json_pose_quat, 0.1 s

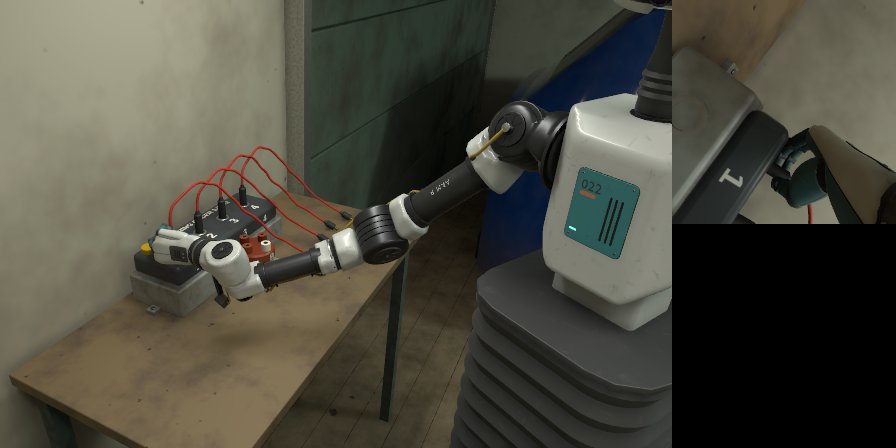R 467 -726 979, -26 -96 -8, 97 -26 -2, 12, tips 16 31 124, 27 59 126, 7 59 126, -10 43 56, -22 42 51. Base. Camera 731 331 1567, -49 -73 -47, -84 55 3
{"arm": {"position": [0.467, -0.726, 0.979], "rotation": [0.407, 0.577, 0.454, -0.543], "gripper": 0.012, "thumb": [0.016, 0.031, 0.124], "index": [0.027, 0.059, 0.126], "middle": [0.007, 0.059, 0.126], "ring": [-0.010, 0.043, 0.056], "little": [-0.022, 0.042, 0.051]}, "base": [0.000, 0.000, 0.000]}

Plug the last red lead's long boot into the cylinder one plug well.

{"arm": {"position": [0.467, -0.726, 0.978], "rotation": [0.406, 0.576, 0.455, -0.544], "gripper": 0.017, "thumb": [0.014, 0.028, 0.124], "index": [0.024, 0.063, 0.125], "middle": [0.007, 0.063, 0.125], "ring": [-0.011, 0.042, 0.056], "little": [-0.021, 0.042, 0.050]}}
